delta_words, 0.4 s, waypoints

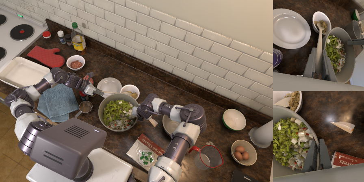R 83 1133 498, -9 96 27, 97 14 -18, 10. L -144 1096 631, 72 69 5, 47 -43 -77, 15. Camera 1223, 5 86 51, 100 -6 0

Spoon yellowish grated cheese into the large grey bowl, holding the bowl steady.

R right 1 tipright 1 close 10 L right 1 near 4 tipnear 7 ccw 4 tipright 3 close 14
